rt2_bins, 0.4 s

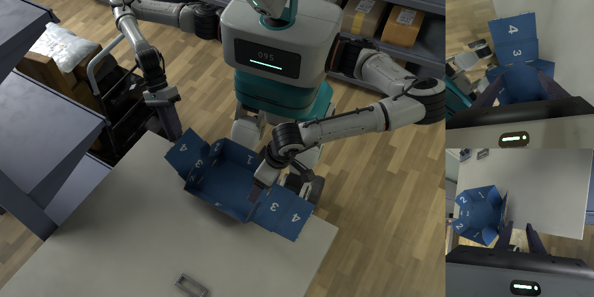R 378 -210 901, 38 44 -81, -12 -85 -51, 37. L 443 116 938, -3 -24 -97, 99 -14 0, 99. Base. Camera 946 321 1879, -49 -31 -81, -44 89 -8

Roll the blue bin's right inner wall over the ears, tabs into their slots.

0 128 128 128 128 128 128 182 129 131 129 129 128 128 4 128 128 128
